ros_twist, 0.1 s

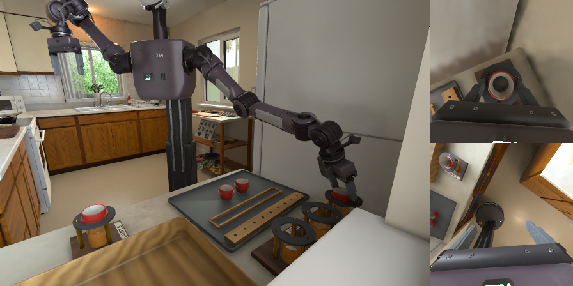R 374 -237 514, 0 0 -100, 0 -100 0, 110. L 355 787 124, -17 39 -91, 91 41 0, 70. Base. Camera 1059 557 452, -93 -27 -26, -27 96 -1

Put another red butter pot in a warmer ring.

right_twist: {linear: {x: 0.000, y: 0.000, z: 0.000}, angular: {x: 0.00, y: 0.00, z: 0.00}}
right_gripper: {position: 0.110}
left_twist: {linear: {x: 0.002, y: 0.002, z: 0.015}, angular: {x: 0.00, y: 0.00, z: 0.00}}
left_gripper: {position: 0.070}
cmd_vel: {linear: {x: 0.000, y: 0.000}, angular: {z: 0.00}}
